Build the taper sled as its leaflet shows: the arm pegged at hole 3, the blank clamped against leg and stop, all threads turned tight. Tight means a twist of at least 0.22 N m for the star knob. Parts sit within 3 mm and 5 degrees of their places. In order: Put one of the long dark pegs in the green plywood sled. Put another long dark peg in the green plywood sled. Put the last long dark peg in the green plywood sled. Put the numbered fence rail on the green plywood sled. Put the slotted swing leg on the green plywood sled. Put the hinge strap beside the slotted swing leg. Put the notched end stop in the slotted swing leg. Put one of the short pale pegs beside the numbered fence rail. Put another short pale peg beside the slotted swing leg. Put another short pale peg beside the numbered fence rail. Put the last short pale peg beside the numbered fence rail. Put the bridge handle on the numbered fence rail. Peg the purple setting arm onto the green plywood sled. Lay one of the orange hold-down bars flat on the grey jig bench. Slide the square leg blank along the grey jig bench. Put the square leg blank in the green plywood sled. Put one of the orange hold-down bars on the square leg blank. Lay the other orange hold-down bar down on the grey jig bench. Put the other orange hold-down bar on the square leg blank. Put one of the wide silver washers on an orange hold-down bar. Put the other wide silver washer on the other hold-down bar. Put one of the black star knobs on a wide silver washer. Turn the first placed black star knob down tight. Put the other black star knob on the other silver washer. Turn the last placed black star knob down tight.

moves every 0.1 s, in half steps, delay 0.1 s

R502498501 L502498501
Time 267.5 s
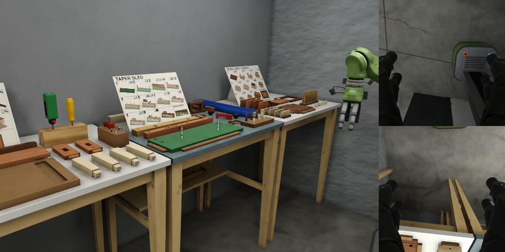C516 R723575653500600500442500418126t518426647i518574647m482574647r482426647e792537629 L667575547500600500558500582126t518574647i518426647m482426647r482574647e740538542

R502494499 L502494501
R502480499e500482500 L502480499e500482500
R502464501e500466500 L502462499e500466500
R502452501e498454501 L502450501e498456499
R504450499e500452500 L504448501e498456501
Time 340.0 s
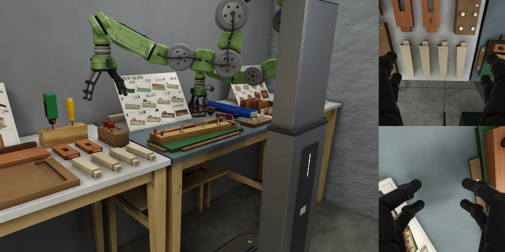C516 R516590653500600499544499410059t519463646i518537646m482537646r482463646e583535615 L423546532500600500572500569126t518574647i518426647m482426647r482574647e496510531

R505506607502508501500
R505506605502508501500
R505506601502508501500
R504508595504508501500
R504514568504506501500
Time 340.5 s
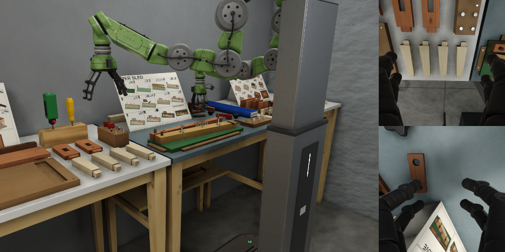C516 R517592683500600499537499407059t519463646i518537646m482537646r482463646e574529632 L423546532500600500572500569126t518574647i518426647m482426647r482574647e496510531

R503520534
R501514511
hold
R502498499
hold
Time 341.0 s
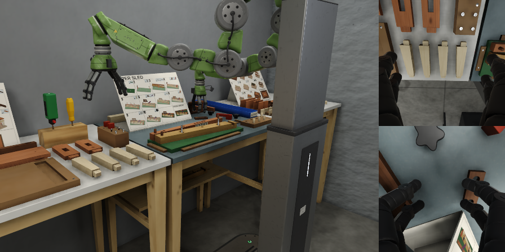C516 R517596693500600500534500406059t519463646i518537646m482537646r482463646e572527638 L423546532500600500572500569126t518574647i518426647m482426647r482574647e496510531

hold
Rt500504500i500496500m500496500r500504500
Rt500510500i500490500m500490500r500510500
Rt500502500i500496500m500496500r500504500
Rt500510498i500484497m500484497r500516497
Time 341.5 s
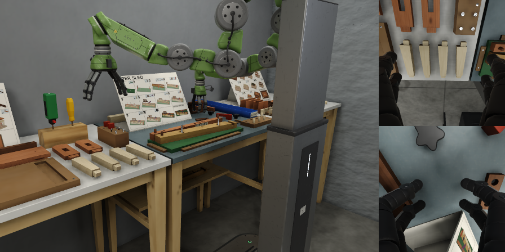C516 R517596693500600500534500406051t519467646i518534646m482534646r482466647e572527638 L423546533500600500572500569126t518574647i518426647m482426647r482574647e496510531

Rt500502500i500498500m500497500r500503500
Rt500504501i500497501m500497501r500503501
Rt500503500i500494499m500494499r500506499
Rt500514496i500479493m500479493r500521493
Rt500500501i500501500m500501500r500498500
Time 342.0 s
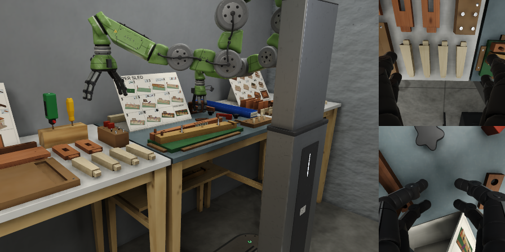C516 R517596693500600500534500406036t519473646i518525646m482525646r482475646e572527638 L423546532500600500572500569126t518574647i518426647m482426647r482574647e496510531

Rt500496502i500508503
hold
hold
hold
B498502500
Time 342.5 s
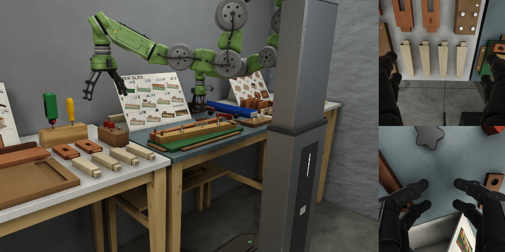C516 R517596693500600500534500406036t519474647i518526647m482525646r482474646e572527638 L423546532500600500572500569126t518574647i518426647m482426647r482574647e496510531

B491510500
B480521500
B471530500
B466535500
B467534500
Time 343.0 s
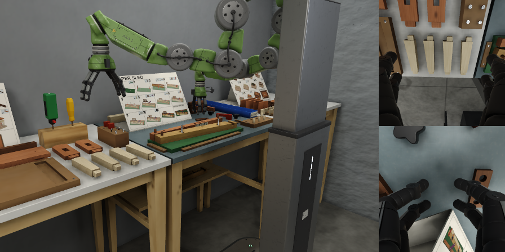C516 R517597683500600500534500406037t519474647i518526647m482526646r482473646e572528627 L423546523500600499572500569126t518574647i518426647m482426647r482574647e496510520

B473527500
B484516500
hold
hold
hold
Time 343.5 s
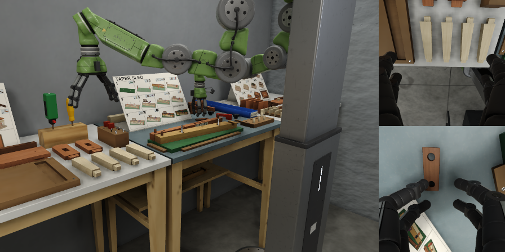C516 R516595663500600501534501406037t519474647i518526647m482526646r482473646e571527610 L422546502500600501572499569126t518574647i518426647m482426647r482574647e495510503

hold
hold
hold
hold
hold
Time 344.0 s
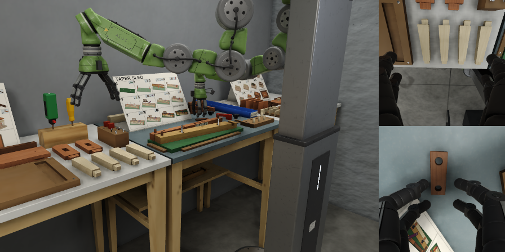C516 R516596665500600501534501406037t519474647i518526647m482526646r482473646e571528610 L422546505500600500572500569126t518574647i518426647m482426647r482574647e495510503

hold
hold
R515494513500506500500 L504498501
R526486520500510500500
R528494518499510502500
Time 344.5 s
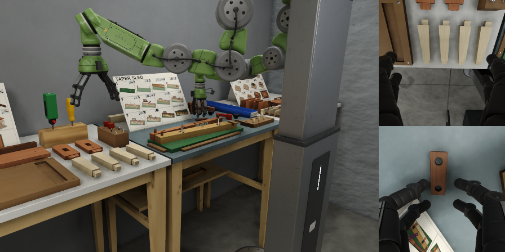C516 R517596667500600500533500405037t519474647i518526647m482526646r482473646e571527611 L422546506500600500572500569126t518574647i518426647m482426647r482574647e495510504

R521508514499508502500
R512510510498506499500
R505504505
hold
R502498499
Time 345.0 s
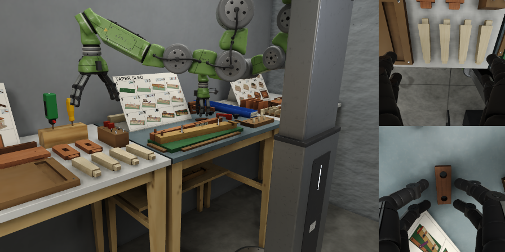C516 R521596670500600499526499404037t519474647i518526647m482526646r482473646e573527613 L422546505500600500572500569126t518574647i518426647m482426647r482574647e495510503

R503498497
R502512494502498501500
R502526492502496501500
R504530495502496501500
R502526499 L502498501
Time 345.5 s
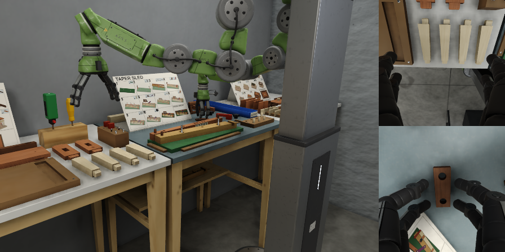C516 R521599669500600500528500404037t519474647i518526647m482526646r482473646e573529612 L422546505500600500572500569126t518574647i518426647m482426647r482574647e495510503

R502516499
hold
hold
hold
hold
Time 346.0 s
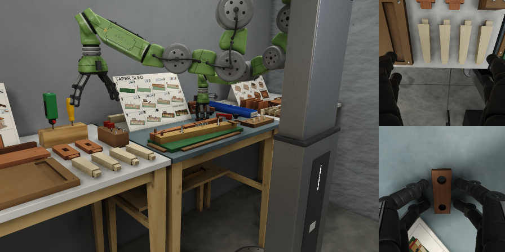C516 R521603669500600500529500404037t519474647i518526647m482526646r482473646e573530612 L422546505500600500572500569126t518574647i518426647m482426647r482574647e495510503

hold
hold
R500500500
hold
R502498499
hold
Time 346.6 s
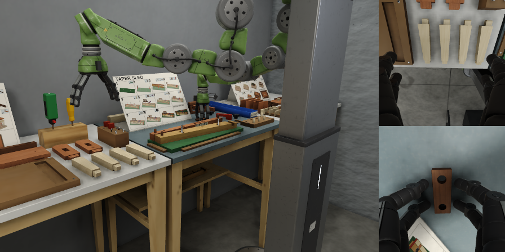C516 R521603669500600500529500404037t519474647i518526647m482526646r482473646e573530612 L422546505500600500572500569126t518574647i518426647m482426647r482574647e495510503

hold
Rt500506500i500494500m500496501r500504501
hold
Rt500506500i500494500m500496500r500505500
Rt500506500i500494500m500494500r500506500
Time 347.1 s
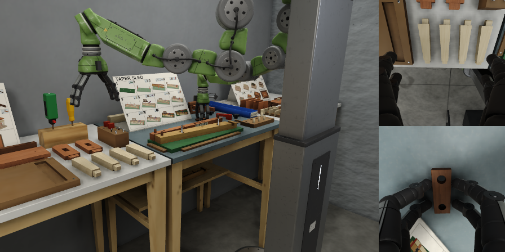C516 R521603669500600501529501404027t519479647i518522647m482523647r482476647e573530612 L422546505500600500572500569126t518574647i518426647m482426647r482574647e495510503

Rt500501500i500499500m500494500r500506500
Rr500506500
Rt500506498i500492498m500495498r500506498
Rt500512496i500484495m500488495r500513495
Rt500516494i500478491m500480491r500520491
Rt500516494i500477491m500479492
Ri500478491m500480492
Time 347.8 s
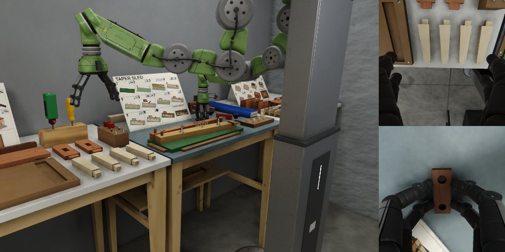C516 R521603669500600500529501404023t519481647i518520647m482520647r482481647e573530612 L422546505500600500572500569126t518574647i518426647m482426647r482574647e495510503

Rt500515494r500519492
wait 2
R502480499
R501460496500502500500
R491450479500506500500
R482452455500512500500
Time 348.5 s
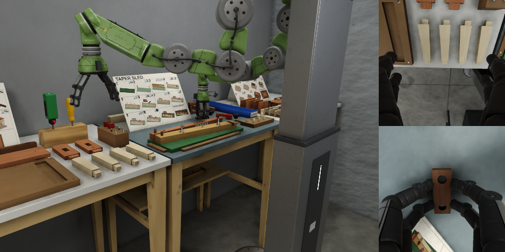C516 R521599669500600501528501404022t519482647i518520647m482520646r482481646e573529612 L422546505500600500572500569126t518574647i518426647m482426647r482574647e495510503

R468464429500520500500
R460480407498526499500
R456488400499530498500
R452488399500530500500
R454488400500530500500
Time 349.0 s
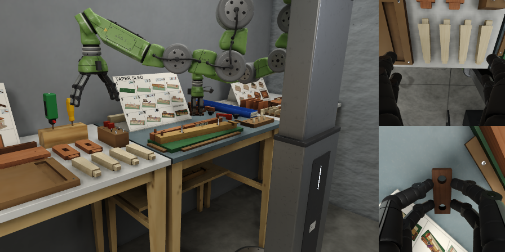C516 R512591652500600501511501401022t519482647i518520647m482520646r482481646e572531601 L422546505500600500572500569126t518574647i518426647m482426647r482574647e495510503

R454488400498530499500
R454488400498528501500
R456488400498528501500
R456488400498528499500
R454488400498528499500
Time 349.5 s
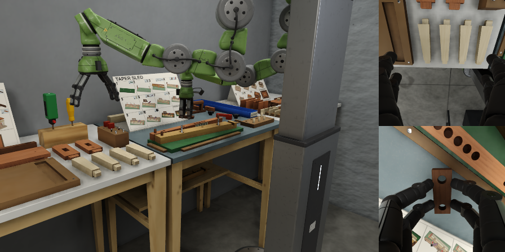C516 R497588621500600501480501402022t519482647i518520647m482520646r482481646e568533590 L422546505500600500572500569126t518574647i518426647m482426647r482574647e495510504

R455488402500530500500
R455486402499530502500
R456486400498528501500
R456486400498528501500
R456488400499530502500
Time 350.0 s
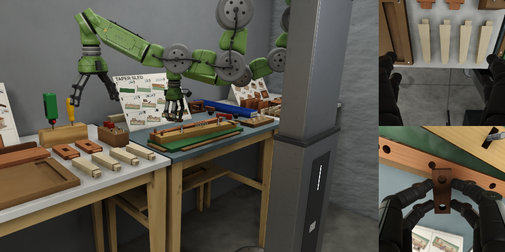C516 R484585594501600501454502411022t519482647i518520647m482520646r482481646e559531580 L422546505500600500572500569126t518574647i518426647m482426647r482574647e495510504

R455488402499530502500
R456486404499528502500
R461488412499526502500
R472502436499518502500
R487514465498510501500
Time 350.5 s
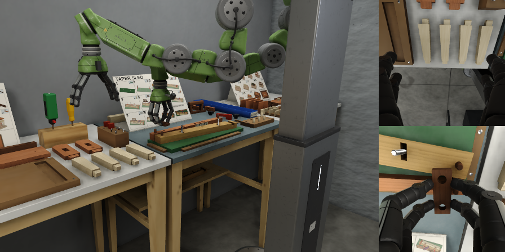C516 R471582567501600501432502427022t519482647i518520647m482520646r482481646e548525569 L422546505500600500572500569126t518574647i518426647m482426647r482574647e495510504

R498512487
R502502499499502502500
hold
hold
hold
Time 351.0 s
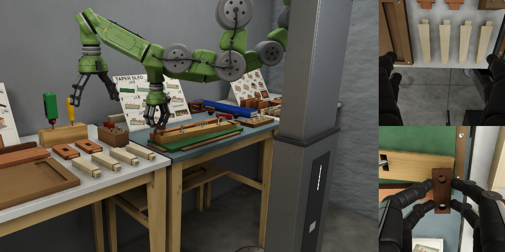C516 R469584562501600501428501431022t519482647i518520647m482520646r482481646e546523567 L422546505500600500572500569126t518574647i518426647m482426647r482574647e495510504

R504504499498498499500
R504508499
R506510502498498499500
R506508502
R504508501
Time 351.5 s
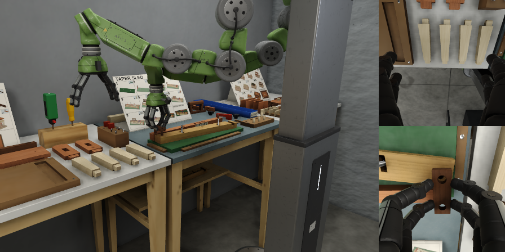C516 R469586562501600500429501430022t519482647i518520647m482520646r482481646e546524567 L422546505500600500572500569126t518574647i518426647m482426647r482574647e495510504

R502508501
R504510499
R504510499
R502510501
R502508501
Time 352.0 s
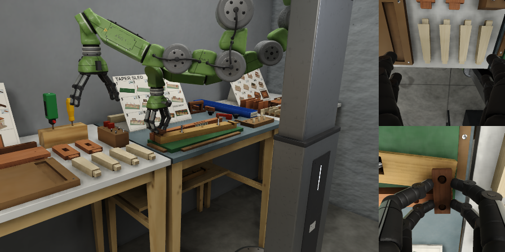C516 R469589562502600499429501430022t519482647i518520647m482519646r482481646e546525567 L422546505500600500572500569126t518574647i518426647m482426647r482574647e495510504

R504510499
R504508499499500502500
hold
hold
Rt500512496i500481493m500483494r500516494
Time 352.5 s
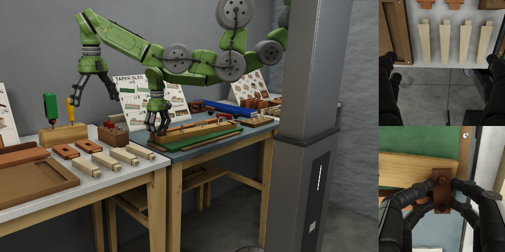C516 R469591562501600499429500430022t519482647i518520647m482519646r482481646e546525567 L422546505500600500572500569126t518574647i518426647m482426647r482574647e495510504

Rt500505499i500492498m500492498r500507498
R502496501t500499500i500501500m500501500r500499500
hold
Rt500499500i500502500m500502500r500499500
R504496499t500498500i500502500m500502500r500499500
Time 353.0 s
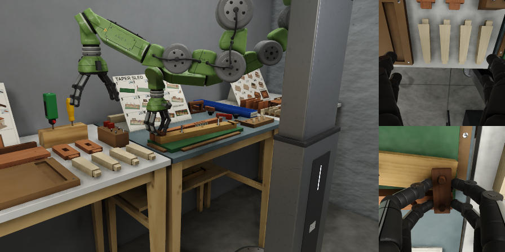C516 R469591562501600499429500430026t519479647i518521647m482521647r482479647e546525567 L422546505500600500572500569126t518574647i518426647m482426647r482574647e495510504

R504484499t500495500i500504500m500504500r500496500
R504472501t500494500i500505500m500505500r500495500
R502456501m500503500
R502446501i500502500m500502500
R504454499t500500499i500500499
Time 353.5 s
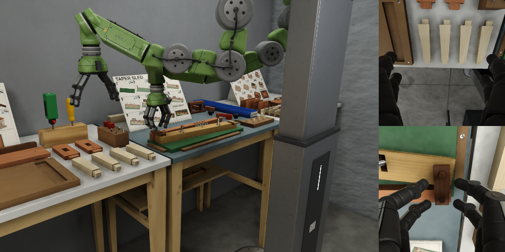C516 R469584562500600499429500430038t519473647i518527647m482526647r482474647e546524567 L422546505500600500572500569126t518574647i518426647m482426647r482574647e495510504

R504470499
R504484499
hold
R502498501
R502498501
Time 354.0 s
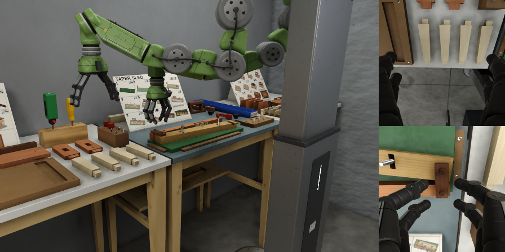C516 R469578562501600499429500430037t519473646i518526646m482526647r482473647e546523567 L422546505500600500572500569126t518574647i518426647m482426647r482574647e495510504

hold
B498493500
B495480500
B491467501
B488455501
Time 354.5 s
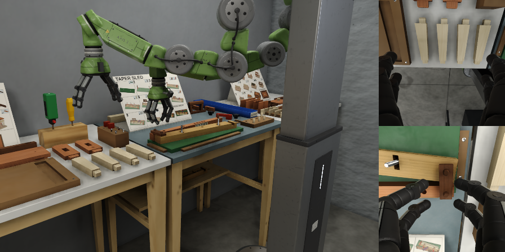C516 R471579563502600500429501430037t519473646i518526646m482527647r482473647e549522569 L424547506501600500572499569126t518574647i518426647m482426647r482574647e498510506

B487447500
B486443500
B485443500
B486446500
B488452500
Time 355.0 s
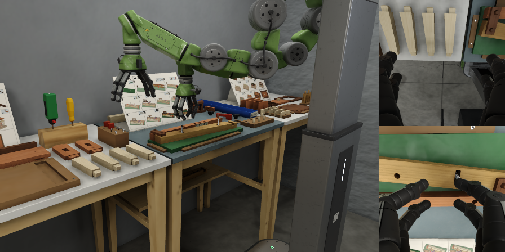C516 R502578580501600499429500430037t519473646i518526646m482527647r482473647e575523584 L455546523500600500572500569126t518574647i518426647m482426647r482574647e524510520

B491463501
B494475501
B497488500
hold
hold
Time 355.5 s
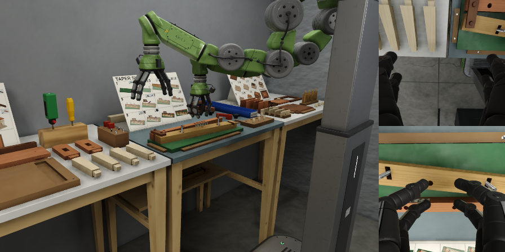C516 R515578588500600499429500430037t519473646i518526646m482527647r482473647e590522593 L468546531500600500572500570126t518574647i518426647m482426647r482574647e539510529

hold
hold
hold
hold
hold
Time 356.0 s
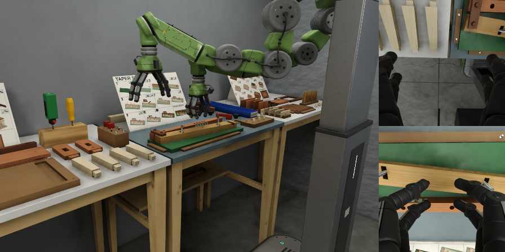C516 R514578587501600499429500430037t519473646i518526646m482527647r482473647e590522593 L467546530500600500572500570126t518574647i518426647m482426647r482574647e540510529

hold
hold
R503480503500494500500t500501500i500499500m500498500r500502500
R511462513498486499500t500504500i500495500m500495500r500505500
R522468533497464497500
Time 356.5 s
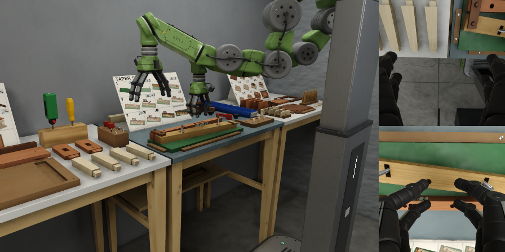C516 R514577587501600499430500428037t519474646i518526646m482526647r482474647e591522593 L467547530501600500572500570126t518574647i518426647m482426647r482574647e540510529

R533484551497442495500t500501500i500498500m500497499r500503499
R537498558495434495500t500505499i500492498m500491497r500509497
R537508560495432495500t500501500i500498500m500497500r500503500
R534512562495430495500t500506499i500492498m500492498r500508498
R535510560493430494500t500499501i500503501m500504501r500496501
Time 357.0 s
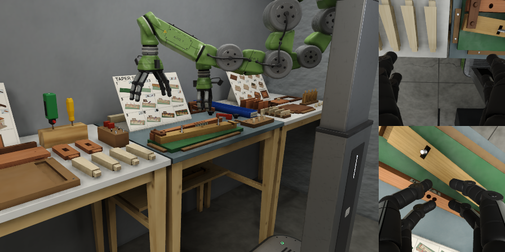C516 R521573600505600497474498403024t519479646i518519646m482518645r482482645e595522599 L467546530500600500572500570126t518574647i518426647m482426647r482574647e540510529

R537510558493430494500
R537510560495430495500
R535510560493430494500
R535512560491430495500
R537512560491430495500
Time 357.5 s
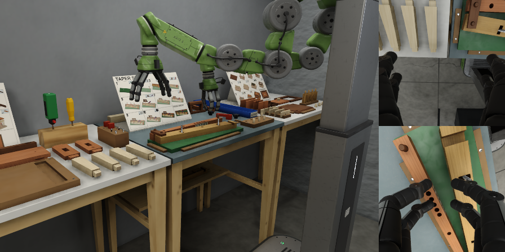C516 R531577619513599496545491411027t519478647i518521646m482521646r482479646e599520606 L467546530500600500572500570126t518574647i518426647m482426647r482574647e540510529

R537512560493430496500
R535510560490430497500
R536510558488430497500
R536510558488430497500
R537512560488430497500
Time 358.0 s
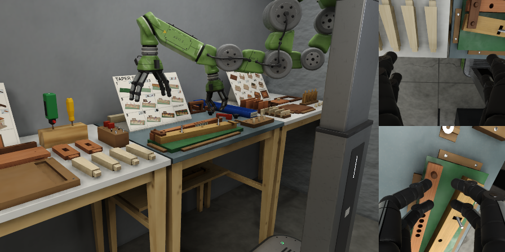C516 R541580635519598497590482460027t519478647i518521646m482521646r482479646e603517613 L467546530500600500572500570126t518574647i518426647m482426647r482574647e540510529

R537510560488430497500
R537510560488430497500
R535510560487432496500e504500524
R536510558487432496500e503504526
R535510560487432496500
